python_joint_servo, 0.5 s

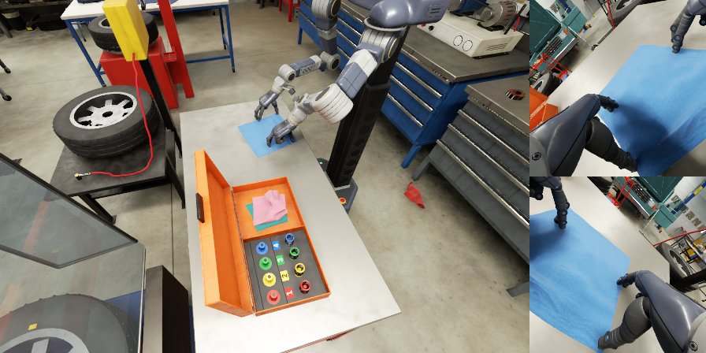R joints -28 -18 8 108 -4 -53 11, 374 -115 13, 1 0 -100, 98 20 1, 96, tips 15 -12 122, 24 103 125, 6 107 125, -10 41 66, -21 39 59. L joints 35 71 -140 108 9 -60 111, 368 111 18, -6 1 -100, -99 12 6, 96, tips 15 10 124, 24 -104 125, 6 -104 125, -10 -41 66, -22 -39 59. Torso joints 678. Base. Camera 660 937 817, -15 -62 -77, -97 25 -1
right.servo_j([-0.497, -0.309, 0.145, 1.876, -0.074, -0.919, 0.193])
right.gripper.move(0.096)
right.move_thumb(0.015, -0.012, 0.122)
right.move_index(0.024, 0.103, 0.125)
right.move_middle(0.006, 0.107, 0.125)
right.move_ring(-0.010, 0.041, 0.066)
right.move_little(-0.021, 0.039, 0.059)
left.servo_j([0.609, 1.247, -2.440, 1.892, 0.164, -1.051, 1.941])
left.gripper.move(0.096)
left.move_thumb(0.015, 0.010, 0.124)
left.move_index(0.024, -0.104, 0.125)
left.move_middle(0.006, -0.104, 0.125)
left.move_ring(-0.010, -0.041, 0.066)
left.move_little(-0.022, -0.039, 0.059)
torso.move(0.678)
base.move(0.000, 0.000, 0.000)

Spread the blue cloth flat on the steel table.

right.servo_j([-0.498, -0.305, 0.146, 1.868, -0.072, -0.922, 0.190])
right.gripper.move(0.092)
right.move_thumb(0.018, -0.006, 0.123)
right.move_index(0.024, 0.101, 0.125)
right.move_middle(0.006, 0.101, 0.125)
left.servo_j([0.606, 1.249, -2.438, 1.884, 0.182, -1.037, 1.934])
left.move_middle(0.006, -0.104, 0.126)
left.move_little(-0.021, -0.039, 0.060)
